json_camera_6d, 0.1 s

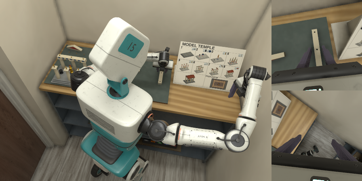R 532 81 1099, 7 59 81, 26 77 -59, 128. L 188 -143 1519, 7 21 98, 98 16 -10, 44. Base. Camera 2030, 2 -61 -79
{"right": {"position": [0.532, 0.081, 1.099], "rotation": [0.964, -0.249, 0.093, 0.255, 0.769, -0.586], "gripper": 0.128}, "left": {"position": [0.188, -0.143, 1.519], "rotation": [0.182, -0.964, 0.192, 0.981, 0.164, -0.103], "gripper": 0.044}, "base": [0.000, 0.000, 0.000]}

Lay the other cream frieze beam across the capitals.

{"right": {"position": [0.532, 0.081, 1.099], "rotation": [0.964, -0.249, 0.093, 0.255, 0.769, -0.586], "gripper": 0.128}, "left": {"position": [0.187, -0.132, 1.534], "rotation": [0.182, -0.964, 0.192, 0.981, 0.164, -0.104], "gripper": 0.044}, "base": [0.000, 0.000, 0.000]}
